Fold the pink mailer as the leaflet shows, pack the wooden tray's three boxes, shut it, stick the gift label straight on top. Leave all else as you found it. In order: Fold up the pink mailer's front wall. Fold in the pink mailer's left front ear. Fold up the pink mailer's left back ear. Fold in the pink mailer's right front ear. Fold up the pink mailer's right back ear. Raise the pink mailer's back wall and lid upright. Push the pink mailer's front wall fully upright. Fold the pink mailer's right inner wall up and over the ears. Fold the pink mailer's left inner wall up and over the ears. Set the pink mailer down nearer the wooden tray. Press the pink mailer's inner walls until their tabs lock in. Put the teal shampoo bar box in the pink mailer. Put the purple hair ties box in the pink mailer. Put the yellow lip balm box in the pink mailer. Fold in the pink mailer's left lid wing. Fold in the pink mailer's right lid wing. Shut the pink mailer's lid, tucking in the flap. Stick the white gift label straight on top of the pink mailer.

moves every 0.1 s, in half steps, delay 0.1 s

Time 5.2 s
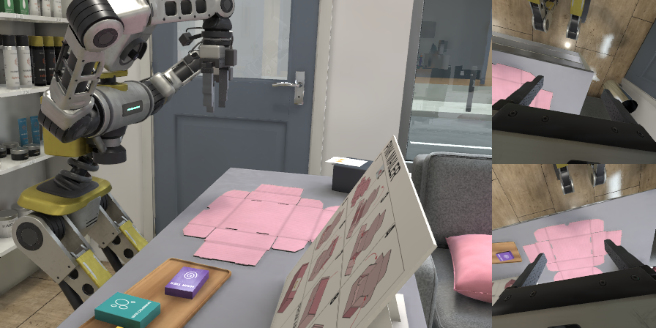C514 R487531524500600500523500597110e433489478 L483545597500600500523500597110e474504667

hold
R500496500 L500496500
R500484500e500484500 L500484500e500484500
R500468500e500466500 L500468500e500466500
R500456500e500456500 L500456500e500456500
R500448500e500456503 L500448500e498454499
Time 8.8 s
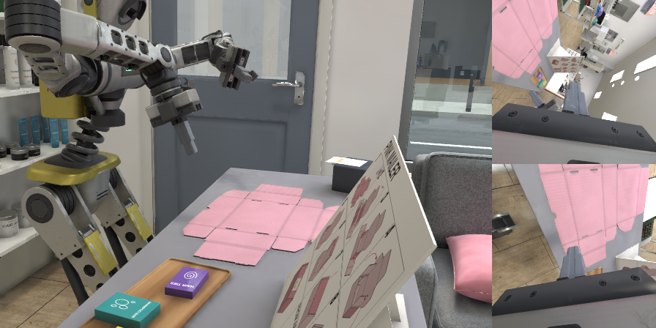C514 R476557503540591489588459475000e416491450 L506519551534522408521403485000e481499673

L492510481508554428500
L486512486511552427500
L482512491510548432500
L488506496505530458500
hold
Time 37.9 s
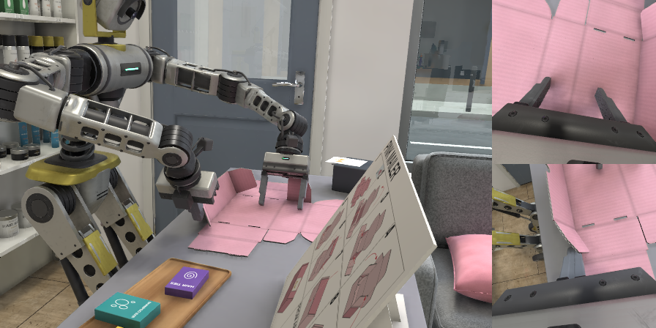C514 R483586484515582555597500474000e406520444 L528593519486584448403500526085e495529605

R547474544
R535486556
R521496564
R504512567e522496505
R490524561
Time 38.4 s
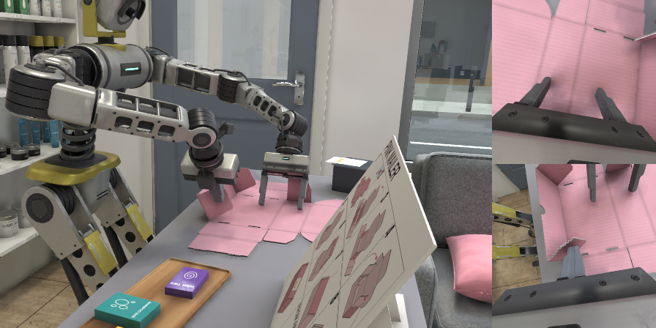C514 R492582499515582555597500474000e417520446 L528593519486584448403500526085e495530605

R483532548
R494524523497500500500
R528494484488500503500
R563478455479498507500
R584488449474498507500
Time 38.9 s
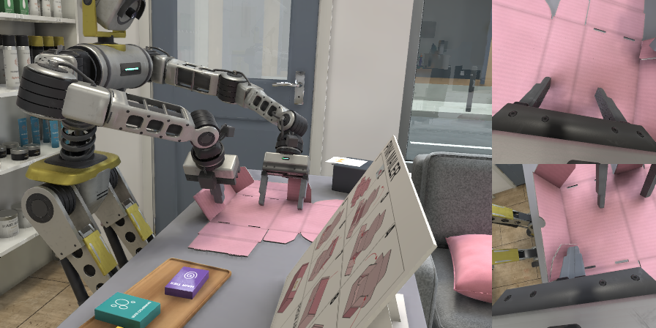C514 R493584504514586550597499474000e421519447 L528593519486584448403500526085e495530605

R586506446471498508510
R577516431468498508508
R562522414465496508506e560486534
R551526403465496508500
R545528398465498508508
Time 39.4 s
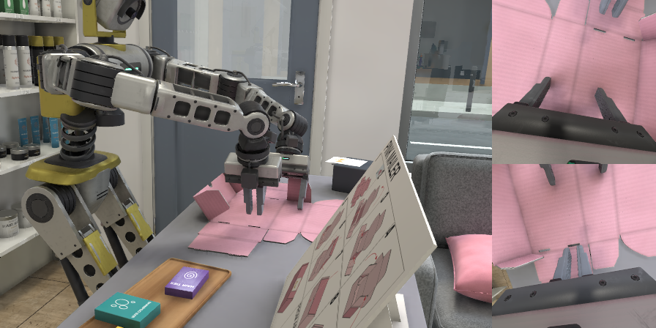C514 R513586486506597524597500477012e440516456 L528593519486584448403500526085e495529605

R540530397464498507500
R534526412469498506500
R518516451483498505500
hold
hold
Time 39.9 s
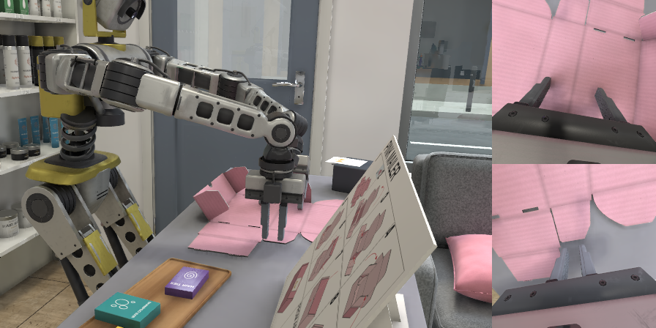C514 R520591466500600501598500479020e451517464 L528593519486584448403500526085e495529605

hold
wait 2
R503506500
R503506500500500500500
hold
hold
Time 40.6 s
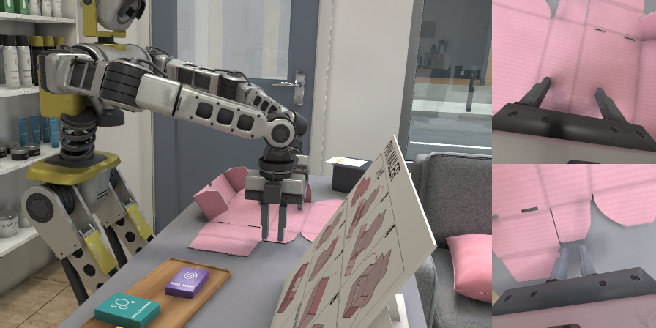C514 R520591466500600500598500479020e451517464 L528593519486584448403500526085e495530605

R503520500
R503532500
R503526502
R503510505
R505504509500498500500
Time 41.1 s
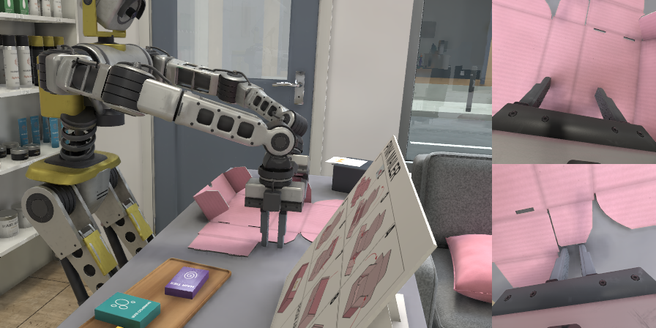C514 R520595467500600500598500479020e452519465 L528593519486584448403500526085e495529605

R507504508498498499500
R505504504497500490500
R505502504496500479500
R506500505495500473500
R506500505495500473500
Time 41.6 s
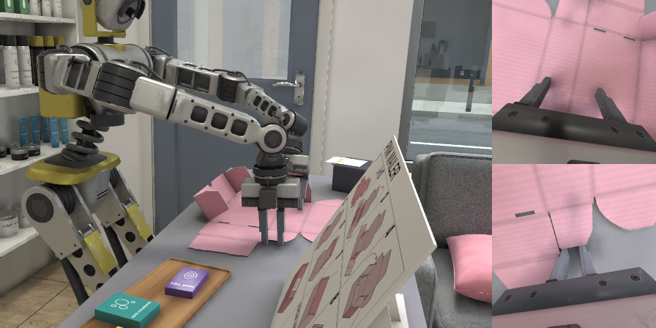C514 R521594468510599496597489480021e449518462 L528593519486584448403500526085e495530604

R508500506495498473500
R507500508497500475500
R507500508501510483500
R504498508506518492500
R505494509507514498500
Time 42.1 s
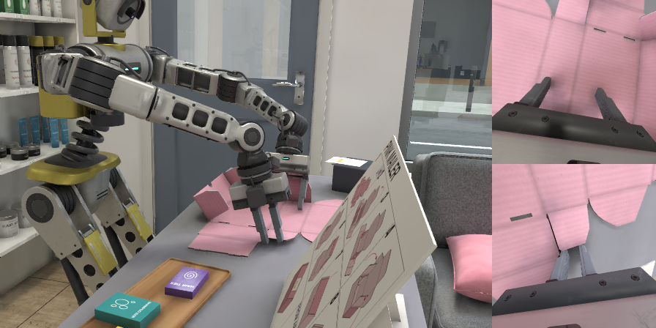C514 R521593468529595491592470475020e440516456 L528593519486584448403500526085e495530605

R507486513e503486502 Le495512493
R510474523
R512466533
R515466545
R518474555506498499500
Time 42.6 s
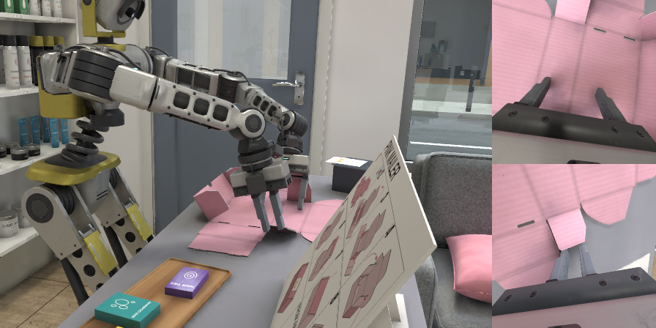C514 R521586470529595490591470471020e440513456 L528593519486584448403500526085e495530605

R520488562510494503500
R519498553514490508500
R517498544523492510500
R515500540529494512500
R515506540533496513500
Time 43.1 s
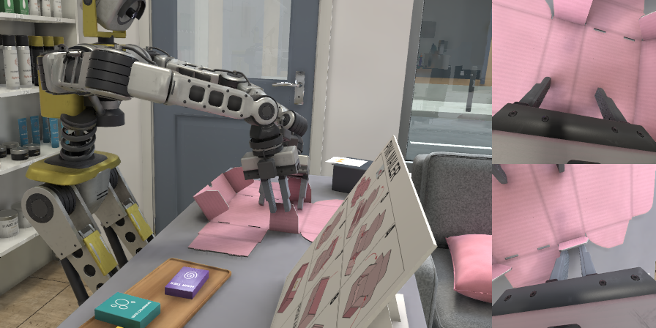C514 R525582484523597505594479473020e446512460 L528593519486584448403500526085e495530605

R513514541534496514500
R513526538533494513500
R513536536531494512500
R511544529521496509500
R507546521510498503500
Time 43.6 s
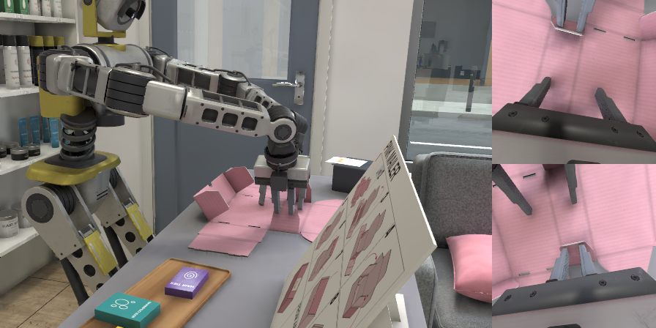C514 R528588495511593534597499474020e452520466 L528593519486584448403500526085e495530605

R504532511
R503514502
hold
hold
R502478497497524510500
R502448491495548519500 L498522496503498500482
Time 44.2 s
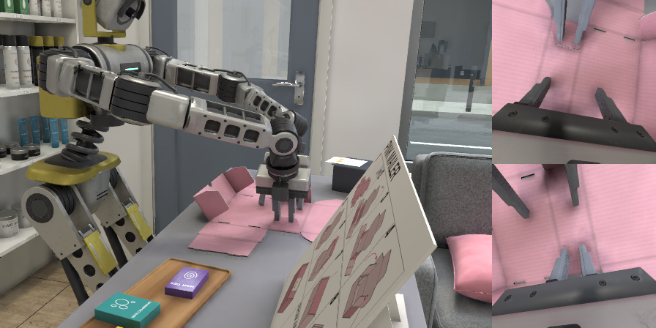C514 R529592497510593536597499475020e454524468 L528593519486584448403500526085e495530604

R501444488495556519500 L488502496501486498500
R500460490495556519500 L477484494501472498486
R499470492495552519500e505466504 L478478493498458499500e516444535
R499470494496548518500 L490484503497444498500e511424521
R499476494495544516500e503486505 L492494507497442498494e503422502
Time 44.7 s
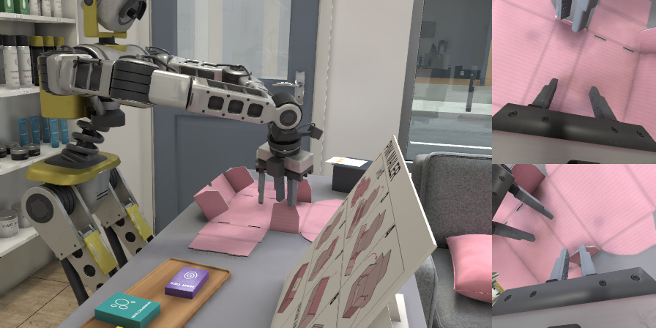C514 R529580495509596528573513433020e454515467 L524590518497585447400501507061e498523610

R499484492496538515500e507484508 L493498505497448500500e492418481
R500488490497534513500 L493498502497452500500e482418455
R501488488497532510505 L496498505498454499494
R501494486497532510500 L495498506499454502500e475446455
R501498483496532512500 L495500503499454502500e485480473
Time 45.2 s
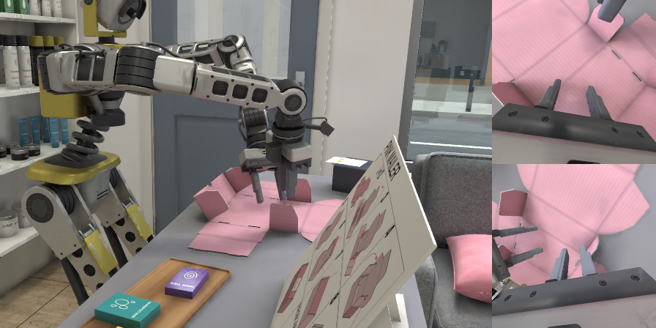C514 R529575493505597522542518411025e456510469 L522589520523583450408502461049e494501604

R502498484496532512504 L495500503498454499493e499508492
R505498478496538515500 L492498504498446499500e507530501
R504500470496548518505 L492496504496432499494e503536490
R503504464495554519500 L493500505496424499500e494534469
R504504462494556521500 L492500504497424498500e490544461
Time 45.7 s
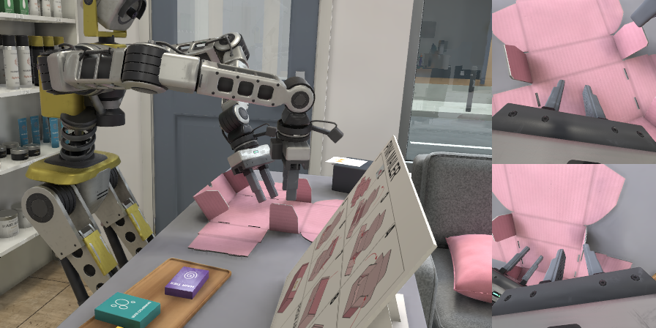C514 R529574487499598518506518402034e459510473 L520589521544583466438501422036e493503600

R503504474496542515500 L493514505498442499500
R500504490498518506500 L495534506500472500500e495544481
L498534503500492500500e499534494
hold
L500510500
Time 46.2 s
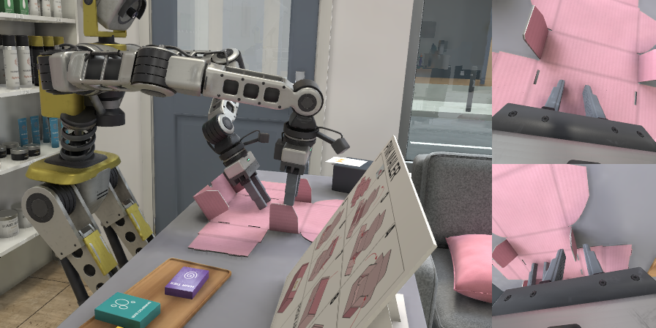C514 R530575481494598516475514404034e462511477 L519593522556582486475500403036e492513593

hold
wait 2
R501500498
R500498500
hold
hold
